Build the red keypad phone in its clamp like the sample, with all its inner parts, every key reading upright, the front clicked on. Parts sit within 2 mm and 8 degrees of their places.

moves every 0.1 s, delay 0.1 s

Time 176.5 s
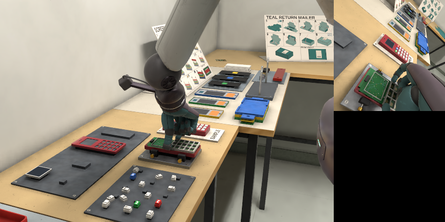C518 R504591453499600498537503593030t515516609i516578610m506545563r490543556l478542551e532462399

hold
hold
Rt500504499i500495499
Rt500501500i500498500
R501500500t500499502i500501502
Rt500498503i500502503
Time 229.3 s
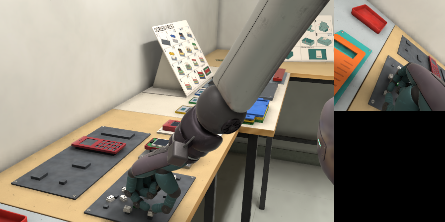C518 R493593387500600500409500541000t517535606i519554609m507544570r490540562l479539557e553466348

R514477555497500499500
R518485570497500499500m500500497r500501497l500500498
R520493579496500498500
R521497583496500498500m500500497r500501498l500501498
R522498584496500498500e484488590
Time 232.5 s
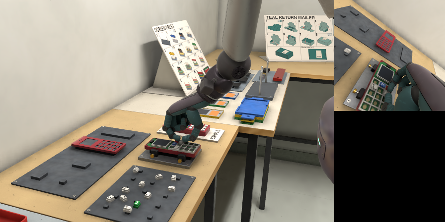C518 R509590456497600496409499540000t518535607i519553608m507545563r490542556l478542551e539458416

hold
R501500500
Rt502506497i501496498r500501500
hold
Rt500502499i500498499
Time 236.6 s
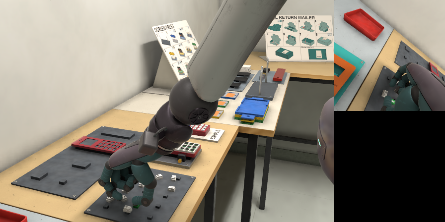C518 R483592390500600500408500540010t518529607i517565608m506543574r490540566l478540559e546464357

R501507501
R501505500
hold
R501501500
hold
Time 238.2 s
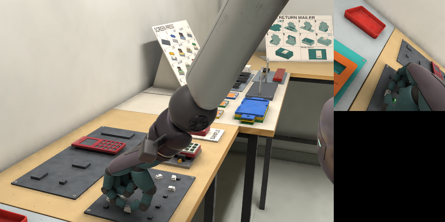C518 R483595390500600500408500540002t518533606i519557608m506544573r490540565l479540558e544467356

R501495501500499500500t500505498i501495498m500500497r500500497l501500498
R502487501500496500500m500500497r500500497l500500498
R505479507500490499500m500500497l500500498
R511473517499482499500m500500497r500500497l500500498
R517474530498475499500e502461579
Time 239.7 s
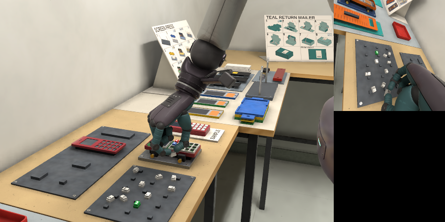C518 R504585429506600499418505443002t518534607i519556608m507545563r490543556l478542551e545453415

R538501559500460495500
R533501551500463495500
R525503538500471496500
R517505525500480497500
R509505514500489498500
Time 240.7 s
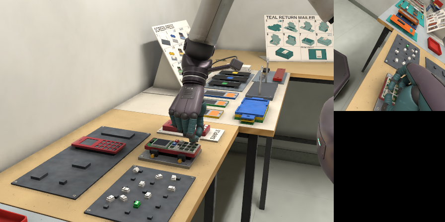C518 R518587452511599504461509408002t518534607i519556608m507545563r490543556l478542551e539463428

hold
R500502500
R500504500500499500500
R499506500
R500506500
R500505499
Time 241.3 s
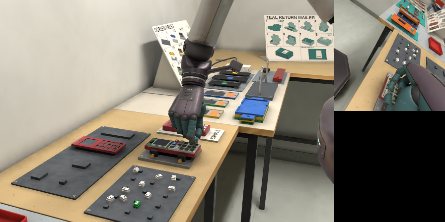C518 R518588452511599505461509408002t518534607i519556608m507545563r490543556l478542551e538463428

R499503499
R500502499498500505500
R502502500495500511500
R504502501495500512500
R503501501496500509500
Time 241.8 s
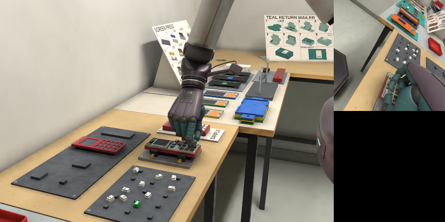C518 R517589452508600504461506408002t518534607i519556608m507545563r490543556l478542551e538464430

hold
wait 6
R501500499
hold
hold
Rt500503498i500497498
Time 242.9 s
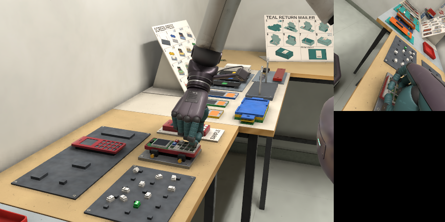C518 R518590452500600500461500408002t518534607i519556608m507545563r490543556l478542551e540464434

Rt500501500i500499500
Rt500498500i500502500
Rt500496501i500504500
Rt500496500i500506500m500500501r500500501l500500501
Rt500499500i499505500m500499505r500498504l501498503
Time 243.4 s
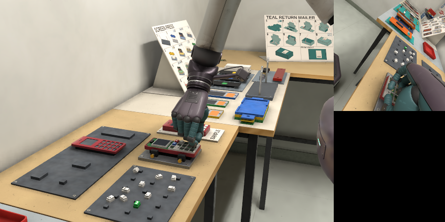C518 R518590451500600500461500408005t518532607i519558608m507545563r490543556l478542551e540464434

Rm500500506r500499503l501497504
Rm500500506r500498506l500499504
R501499500m500500506l500500503
R501497500r500499505l500500503
R500493498r500500502
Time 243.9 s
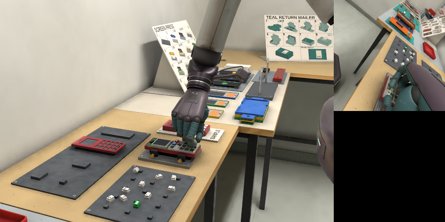C518 R518590451500600500461500408008t518531607i518563608m507544571r490540563l478540556e540464434

R498489494500498500500m500500501r500500502l500500502
R494487485500497500500
R487489470500494500500l501500501
R479493454500492500500
R473497440500490500500
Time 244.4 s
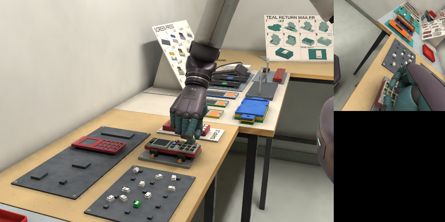C518 R516586448500600500464500407008t518531607i518563608m507544574r490540566l478540559e541462430

R470500434500489501500
R473507437500489501500
R478513448500491501500l500499500
R486518466499493500500
R493518482
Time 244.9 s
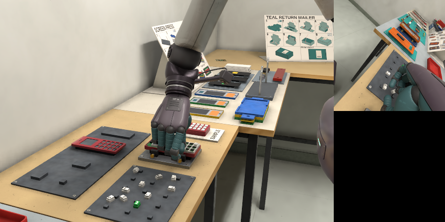C518 R506587426500600500477500403008t518531607i518563608m507544574r490540566l479539559e537460419

R498513493
hold
hold
hold
hold
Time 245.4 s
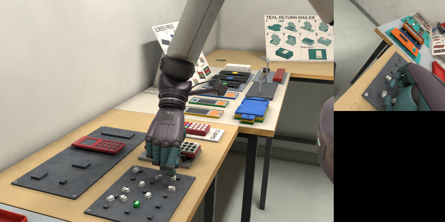C518 R504592421500600499480499402008t518531607i518563608m507544574r490540566l479539559e534464419

hold
hold
hold
R500499501
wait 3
R501501500t500498500i500501500
R501503500
R501505500
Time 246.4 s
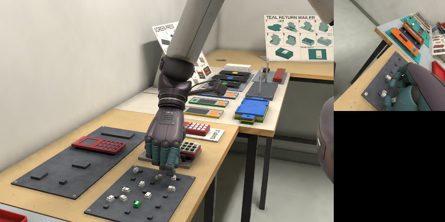C518 R504592421500600499480499402009t518530607i518564608m507544574r490540566l479539559e534464419

R501507500
R501508500
R501508500
R501507500
R501505500
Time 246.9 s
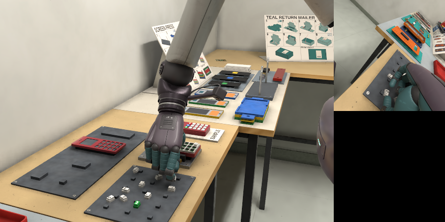C518 R504595421500600499480499402010t518529607i518564608m507544574r490540566l479539559e532466420

hold
hold
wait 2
Rt499506500i500495500
hold
Ri501494500
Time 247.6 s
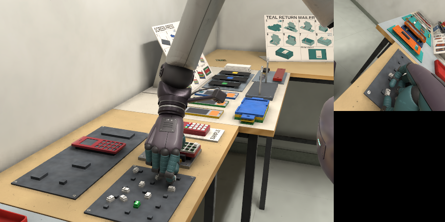C518 R504596421500600499480499402008t518530607i518563608m507544574r490540566l479539559e532466420

Ri501494499
Ri501494499
Rt501497499i500499499
Rt501501497i500498498m500500499r500500499l500500499
Rt501504497i501497498m500500497r500500497l501500497
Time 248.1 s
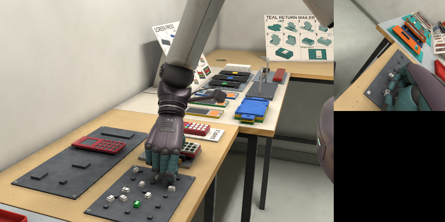C518 R504596421500600499480499402002t517533607i519556608m507544574r490540566l479539559e532466420

R501495501i501495498
R501487501501501500500m500500497r500500497l501501497
R502477508501503499500m500500497r500500497
R504469520502506497500m500500497r500500497l500500498
R506469539503509496500m500500497r500500497l500500498
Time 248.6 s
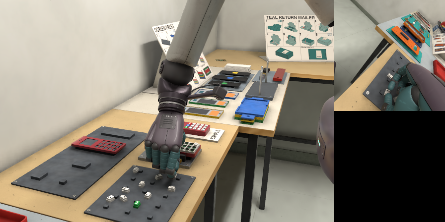C518 R504594421500600500479500402001t518534606i519557608m507544569r490540562l479540555e533464419

R508477557503511495500
R509487567504511494500m500500497r500501497l500501498
R509494568503511493500
R508499557503510494500m500500497l500501498e497512522
R507503540m500501498r499501499
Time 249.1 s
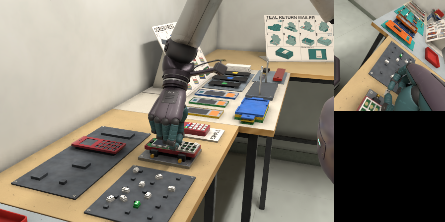C518 R506585441507600503467505406001t518534606i519557608m507544565r491540558l479540552e536463422

R504505524502505498500
R503504512
Ri501494497r500502499l500501500
hold
hold
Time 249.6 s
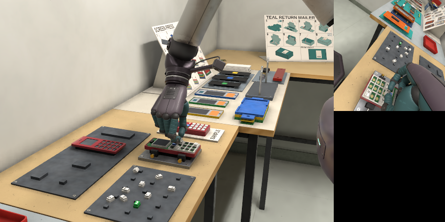C518 R507587452511599505461509408002t518534606i519557608m507545563r490542556l478541551e535465427

hold
R500502498501495504500
R500505497502491508500
R500506497502491508500
R501506499
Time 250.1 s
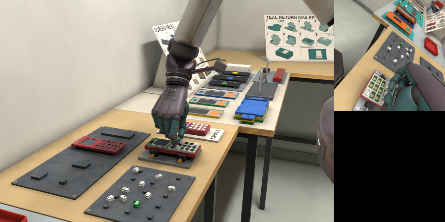C518 R507588451506600506465508407002t518534606i519556608m507545563r490543556l478542551e536465427

R501504499
R502503498500499501500
R502502499495499500500
R501502501491499500500
R501501502490500500500
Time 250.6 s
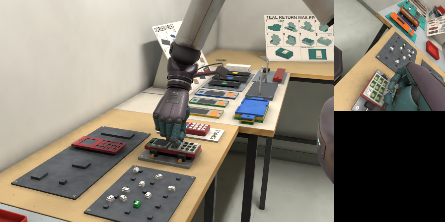C518 R507589451503600506468506405002t518534606i519556608m507545563r490543556l478542551e536466428

hold
R501500501
hold
hold
hold
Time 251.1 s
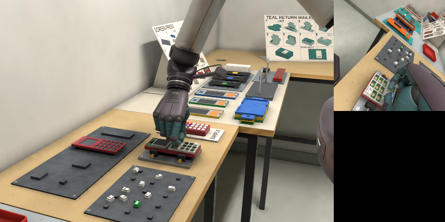C518 R507590451503600498468499405002t518534606i519556608m507545563r490543556l478542551e535469432

hold
Rt499502499i500496498
Rt500501500i500499500
Rt500499500i500501500
Rt500496501i500504500
Rt500495501i499505500
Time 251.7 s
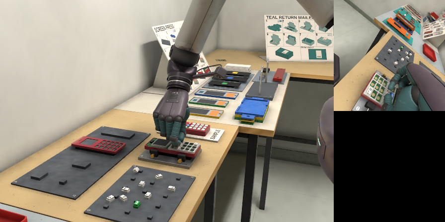C518 R507590451503600498468499405003t518533607i519557608m507545563r490543556l478542551e535469432

Rt500498500
Ri500502500
Rt500500499
hold
R501497500
R500494499
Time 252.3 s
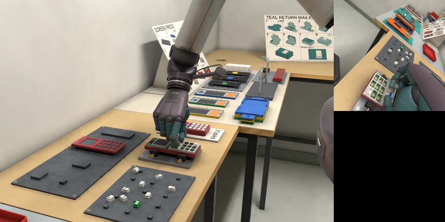C518 R507590451503600498468499405008t518530606i518562608m507545563r490543556l478542551e535469432

R500487499500502500500i500502500m500500502r500499501l500499501
R498482496500506500500t500501501m500499505r500499502l500500503
R494483490500514500500m500500506r500498506l500499504
R489487481501522501500m500500506r500499504
R484493473501530501500m500500505l501498505
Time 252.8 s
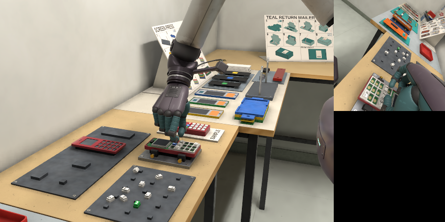C518 R506585450503600498463499407008t518531607i518563608m507544568r490541559l478541554e537465430

R480496467501535501500i499499500m500499504r500500502l501498503
R477498463500540501500l501499503
R475498461500542501500m500500502r500500502
R475499460501545500500r500500502
R475499459501546500500t499500499r500500502l500500501
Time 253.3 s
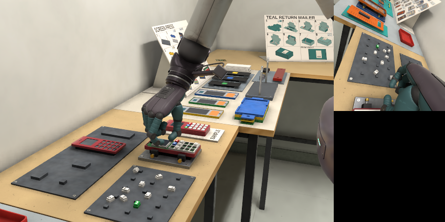C518 R498584438501600498427499432007t518531607i518563608m507543574r490541563l479539559e541458422

R475499459501547500500r500500502
R476499458501547500500
R477500459501546500500
R478501459501544499500
R480505462501542499500
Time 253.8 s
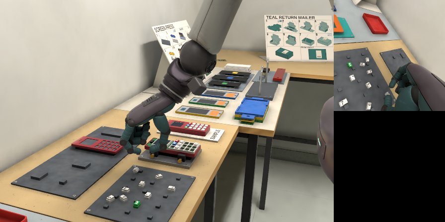C518 R488584423499600498401499486007t517531606i518563608m507544574r490541566l479539560e544452408

R481508465501539499500
R485513473501536500500
R488516480501531501500
R493518489501521501500
R496517495
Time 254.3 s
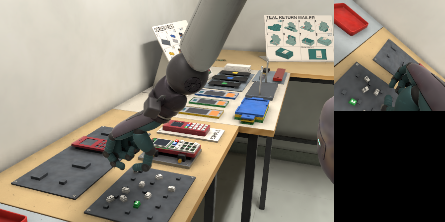C518 R481587410501600499407501537007t517531606i518563608m507544574r490541566l479539560e540458379

R499512499
hold
hold
hold
Rt500499500i500501499
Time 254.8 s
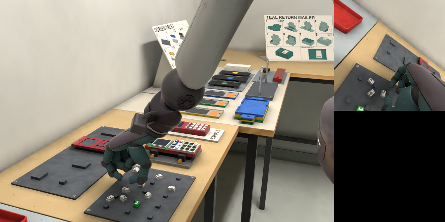C518 R480592409500600499411500546007t517531606i518563608m507544574r490541566l479539560e538463371

R501501500500501500500t500498500i500502499
R500503500i500502500
R500505499501502500500
R500507499
R501508499
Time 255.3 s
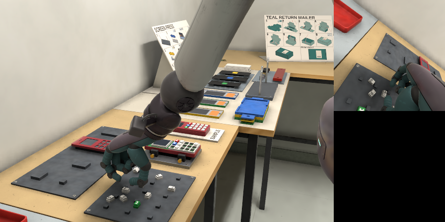C518 R480593409500600500412500547010t517529606i518565608m507544574r490541566l479539560e537464370

R501508500
R501507500
R501505500
R501503500
hold
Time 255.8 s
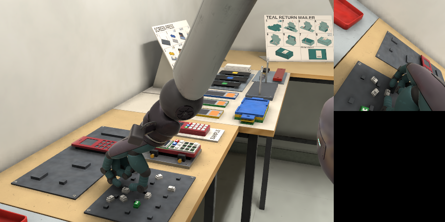C518 R480596409500600500412500547010t517529606i518565608m507544574r490541566l479539560e535467367

hold
hold
Rt500505500i500495500
hold
Ri500495500
Ri501495500
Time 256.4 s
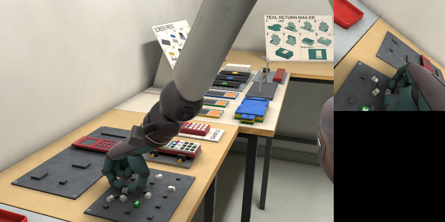C518 R480596408500600500412500547004t517533606i518561608m507544574r490541566l479539560e535468367

Rt500501500i501495500
Rt500502500i501495500
Rt500499499i500499499
Rt501502498i500497498m500500498r500500499l500500498
R501498501t501504497i500496497m500500497r500500497l501500497
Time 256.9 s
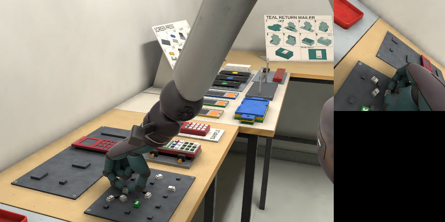C518 R480596408500600500412500547002t517533606i519557608m507544574r490541566l479539560e535468367

R501492501500497500500t501504498i501497498m500500497
R502485502499493500500t500505498i501495498m500500497r500500497l501501497
R505479505499485500500m500500497r500500497e510473538
R508475510498477500500m500500497l500500498e513466561
R514476518497469499500i501495497m500500497r500500497l500500498e515465582
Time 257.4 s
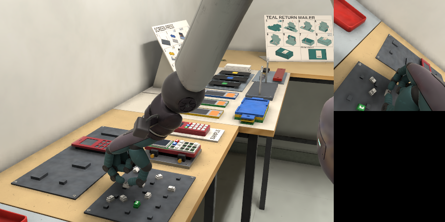C518 R480592409500600500408500540001t518534606i519557609m507544569r490541561l479540555e536464372

R519478525497465499500e520468597
R524483531497462499500m500500497r500501497l500501498e523476601
R526488533497461499500e525485595
R527492535498460499500m500500497l500501498e520494577
R530495538498458498500m500501498r499501499e511502553
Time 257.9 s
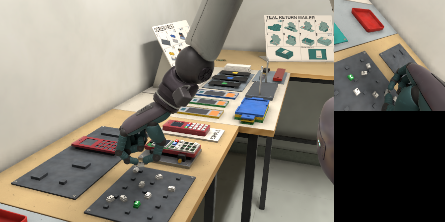C518 R487586419503600498400503495001t517534606i519557608m507544565r490541557l479541552e543453404

R533498540498456497500e501508537
R537501542498454495500
R538502542499454494500m500500499r500501499l500501500
R537501541499455494500
R534501538500457495500
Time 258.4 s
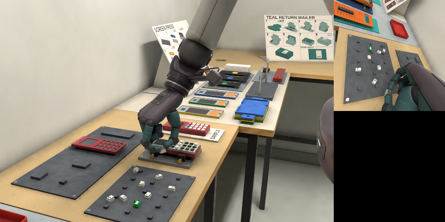C518 R499585434507600500420505441002t517534606i519557608m507545563r490543556l478542551e544455420

R529500533500460496500
R524501527500465496500
R517503519500474497500
R511505513500482498500
R506505506
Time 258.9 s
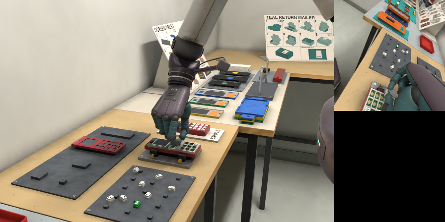C518 R508586445511599504455508411002t517534607i519557608m507545562r490543556l478542551e540461427

hold
R502501501
hold
hold
R501503500500502500500
R501506500500503500500
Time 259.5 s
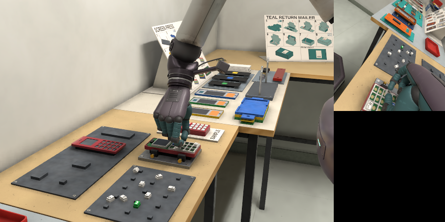C518 R509587446511599505461509408002t517534607i519557608m507545562r490543556l478542551e539462428

R501507500
R500506500
R499504499
R498503499500500501500
R500502499498500507500
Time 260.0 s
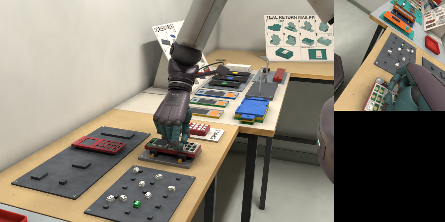C518 R509589446511599504459509409002t517534607i519557608m507545562r490543556l478542551e538464429

R502501501496500512500
R503501502496500512500
R503500501
R502500500498500504500
hold
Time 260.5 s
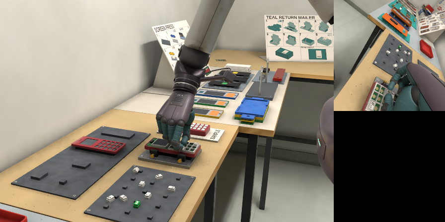C518 R509590446500600501458501409002t517534607i519557608m507545562r490543556l478542551e541464433

hold
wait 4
R501500499
hold
hold
Rt500503499i500497499
